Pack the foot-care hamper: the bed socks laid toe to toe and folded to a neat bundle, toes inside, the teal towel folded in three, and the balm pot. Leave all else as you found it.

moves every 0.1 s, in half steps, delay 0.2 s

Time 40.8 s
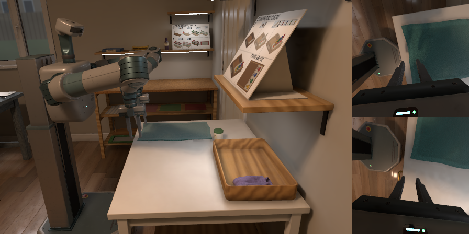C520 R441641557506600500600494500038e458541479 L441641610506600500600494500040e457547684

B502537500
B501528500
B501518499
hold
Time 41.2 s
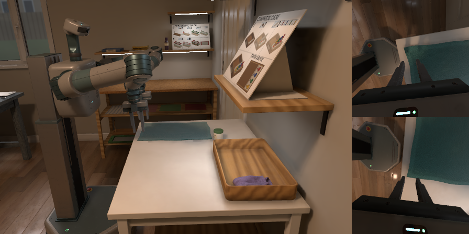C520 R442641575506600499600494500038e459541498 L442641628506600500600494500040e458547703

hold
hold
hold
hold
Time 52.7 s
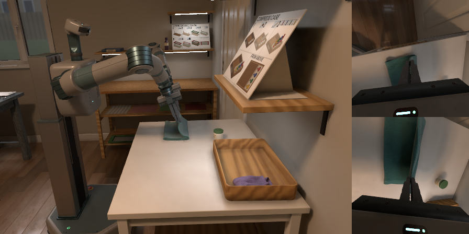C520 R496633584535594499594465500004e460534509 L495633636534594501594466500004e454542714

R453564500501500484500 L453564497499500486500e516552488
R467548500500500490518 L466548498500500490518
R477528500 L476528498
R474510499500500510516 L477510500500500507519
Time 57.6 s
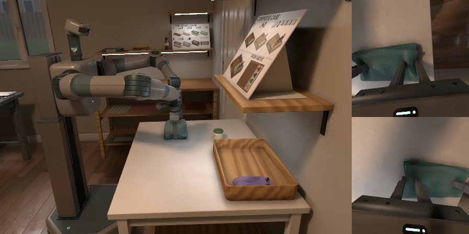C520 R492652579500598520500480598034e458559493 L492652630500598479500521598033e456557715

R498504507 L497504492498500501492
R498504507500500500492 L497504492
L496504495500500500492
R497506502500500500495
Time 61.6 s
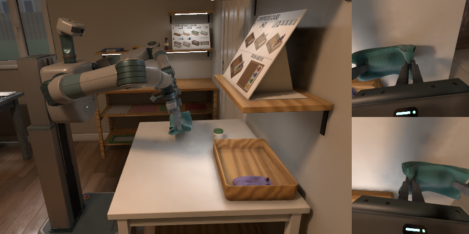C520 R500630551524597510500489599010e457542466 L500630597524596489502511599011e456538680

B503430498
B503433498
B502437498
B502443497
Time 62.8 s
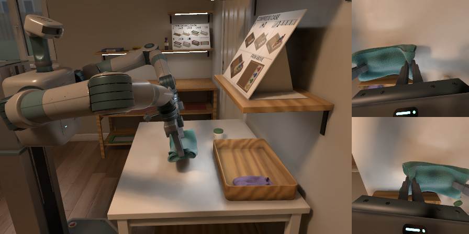C520 R501630483524596510501489599010e457542400 L502630529524596489503510599011e460538614

hold
hold
R536492488500500490500 L536492488500500490500
R577486480500500480500 L576486478500498480500
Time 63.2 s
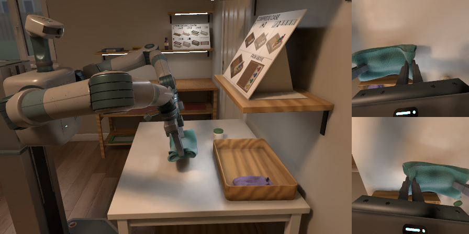C520 R501630484524597510501490599010e457542400 L502630530524596489503511599011e460538614

R623480468499500468500 L620480468500498467500e524506452
R650478460499502461500 L646478461500496463500e529508438
R660480460499502461500 L659478462500496463500e531516434
R661484465499502466500 L660482468500498467500e531524434
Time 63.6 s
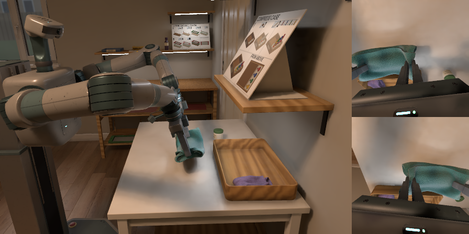C520 R510629482532594510500489599010e457542399 L511629527531594489504511599011e462539610

R655494477499500476500 L656494478501498474500e531538437
R648508487 L647508490e529544438
R631524495500500490500 L630524498500500490500e529554441
R613536498 L613536501e527558442
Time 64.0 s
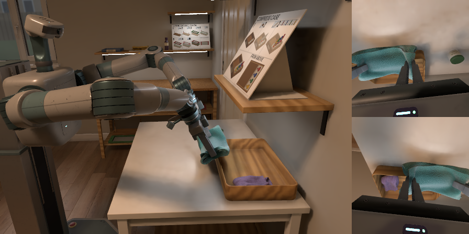C520 R536627476548587510499489599010e459546400 L537626521547587489504510599011e466541600

R584548499499500498500 L584548502499500498500
R558556501498500504500 L558556501501500504500
R536560501500500510500 L536562501500500510500
R521562502501500514500 L522564503501500514500
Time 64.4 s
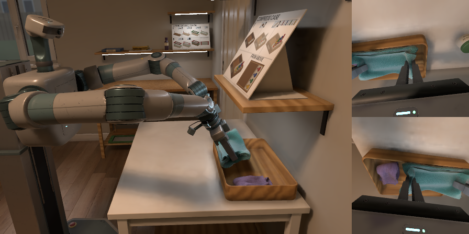C520 R556632475550586510498489599010e464552409 L556632521550586489504510599011e470549592

R510558500499500516500 L511560502501502514500
R503554500499500516500 L504554502501502514500
R498544501500500513500 L498542501501502512500
R497532500498500511518 L497534502501500512517
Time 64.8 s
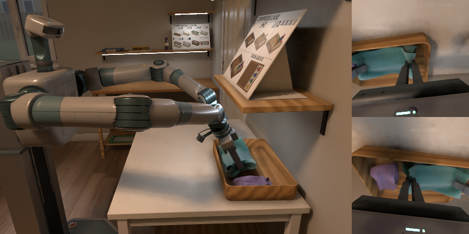C520 R561642475544589510499489599010e467560415 L561642521544589489503510599011e473559586

R496520495495500506500 L498520507505498506500
R498510491492502503523 L497510510508498504522
R498502487488502501500 L497502512513498500500e504498469
R496496485486502501500 L498496517514498499500
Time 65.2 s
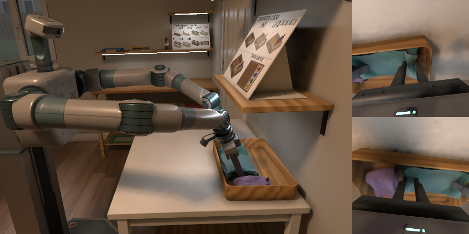C520 R561648475538592509499490600028e468565419 L562648521538592490503510599028e473564582

R495488486486502498500 L496488515513498498500
R493478490489502496500 L492478513511498494500
R484456495493502490500 L482454506507498492500
R476432498496502485500e487442472 L471430502503498488500
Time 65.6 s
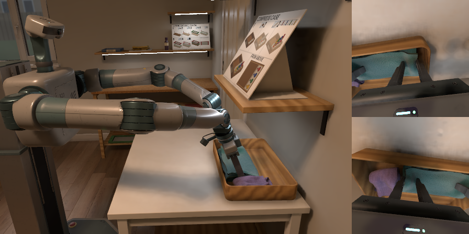C520 R561649473538593503500497600039e469564421 L562649523538592496502503600039e474562580

R461410501498500481500e482428459 L460410497501498484500
R447404502500500483500 L452404503500500480500
R426416501 L450418530500500477500e475426566
R408436497500500500500 L452438563501500474500
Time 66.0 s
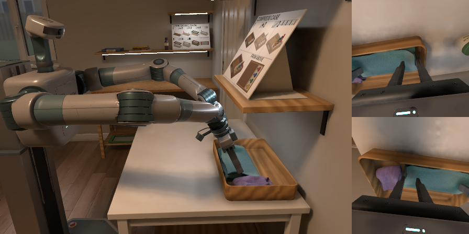C520 R558640472544590500501500600039e467555417 L558640524543590499501500600039e472554584

R390454492500500507500 L456460605500500473500
R378466486500500510500 L459474633499500476536
R375472476498500511500 L463492645499500478500e444498639
R378476466500500513500 L465506643498500481500e442512630
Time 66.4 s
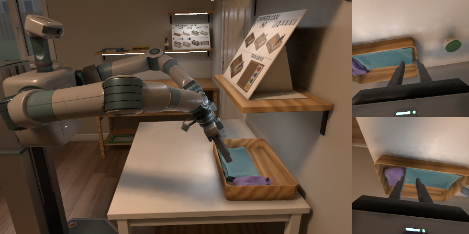C520 R545628472547588500501500600039e462545408 L551629531556583500501499600039e467543597

R382480456500500513500 L468522638500500483500e442526620
R389484448501500512500 L472532633499500486500e442538610
R402488449500500510500 L477534617500500487500e446540595
R421490454500500510500 L482530596
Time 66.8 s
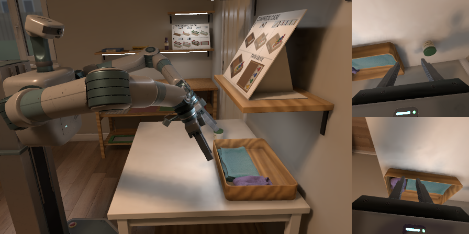C520 R526624467543590500501500600039e455539397 L546629555565576499501500600075e458543620

R447494469 L488520561501500494500
L492510533
hold
hold
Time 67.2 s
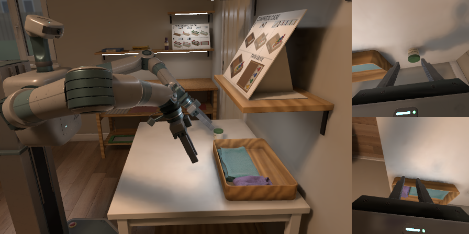C520 R512622460539592500501500600039e448537387 L543634571569572499501500600075e450549634

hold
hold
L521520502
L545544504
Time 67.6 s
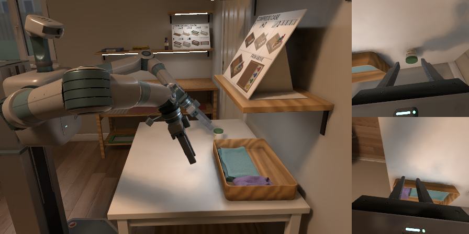C520 R511623459537593500501500600039e448537387 L543634573570572499501500600075e449550635

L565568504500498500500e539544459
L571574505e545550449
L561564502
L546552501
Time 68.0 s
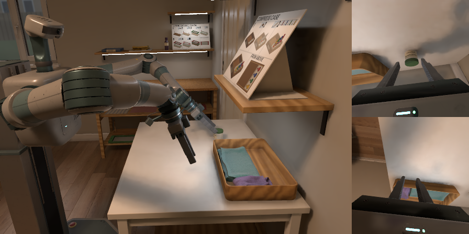C520 R511623459537593500501500600039e448537387 L550642573569572500501500600075e452553632

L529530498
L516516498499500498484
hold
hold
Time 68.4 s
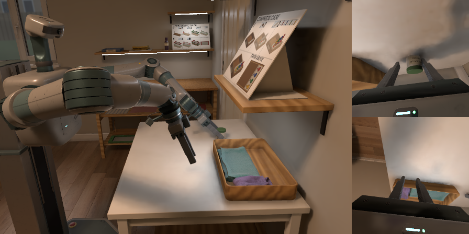C520 R511623459537593500501500600039e448537387 L558650574569572500500500600076e457559626

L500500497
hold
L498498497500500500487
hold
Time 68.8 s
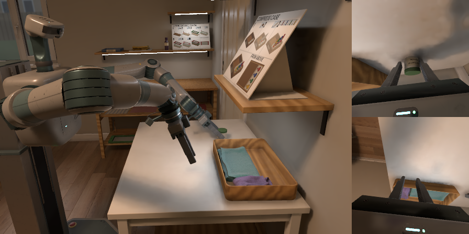C520 R511623459537593500501500600039e448537387 L559650574570572500500500600060e457560626

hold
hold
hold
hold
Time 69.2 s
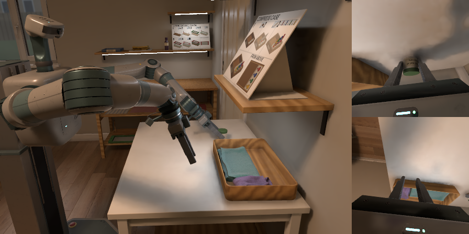C520 R511623459537593500501500600039e448537387 L559650573570572500500500600051e458561625

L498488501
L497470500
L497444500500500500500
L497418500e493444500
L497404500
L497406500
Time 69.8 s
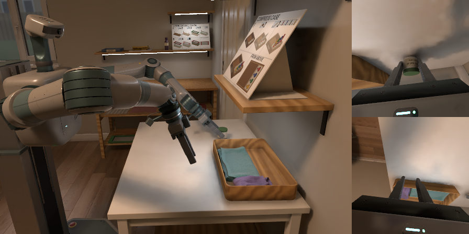C520 R511623459537593500501500600039e448537387 L559647574570572500500500600051e457558626

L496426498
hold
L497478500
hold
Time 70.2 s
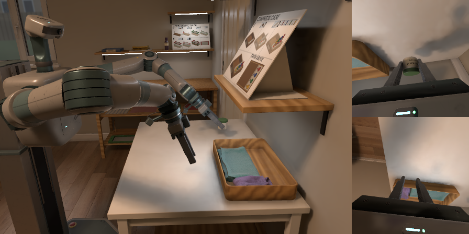C520 R511623459537593500501500600039e448537387 L558633574569572500500500600051e455549627

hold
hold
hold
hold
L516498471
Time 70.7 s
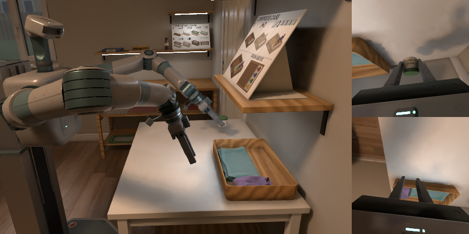C520 R511623459537593500501500600039e448537387 L558631574569572500500500600051e454548627

L535498439e541506437
L559498401e561506397
L572498379e568514374
L582498362e570522353
L586496354e564532342
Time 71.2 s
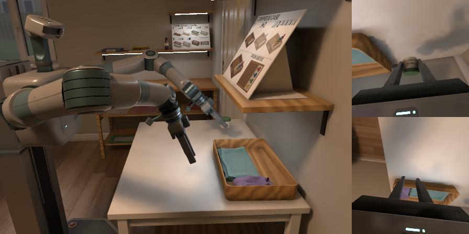C520 R511623459537593500501500600039e448537387 L563631567569572500500500600051e459548620

L584496352e557538333
L580496356
L565498369
L552498386
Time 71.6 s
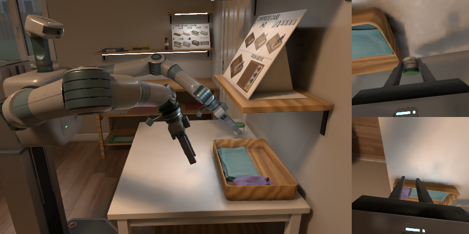C520 R511623459537593500501500600039e448537387 L577631544569572500500500600051e469551596

L535508407
L525516424
L516534441
L509548456e502554429
